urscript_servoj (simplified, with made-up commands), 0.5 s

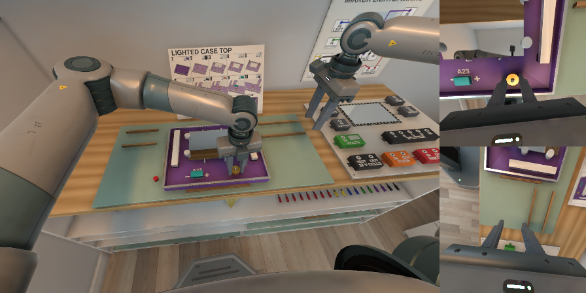R joints 118 65 -115 115 -80 86 -41, 518 -396 172, 0 0 -100, 100 -5 0, 50. L joints 91 0 -102 105 88 -77 -72, 448 -121 35, 0 0 -100, 5 -100 0, 32. Torso joints 653. Base. Camera 130 -15 573, 63 -10 -77, -15 -99 0
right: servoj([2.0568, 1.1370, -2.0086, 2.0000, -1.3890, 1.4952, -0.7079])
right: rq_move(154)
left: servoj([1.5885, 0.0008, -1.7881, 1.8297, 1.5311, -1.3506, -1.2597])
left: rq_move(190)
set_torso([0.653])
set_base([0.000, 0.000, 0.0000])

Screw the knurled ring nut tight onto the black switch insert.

right: servoj([2.0540, 1.1380, -2.0100, 2.0001, -1.3914, 1.4921, -0.7086])
left: servoj([1.5983, -0.0040, -1.8015, 1.8254, 1.5349, -1.3414, -2.4588])
left: rq_move(255)
set_torso([0.654])
set_base([0.000, 0.000, -0.0001])
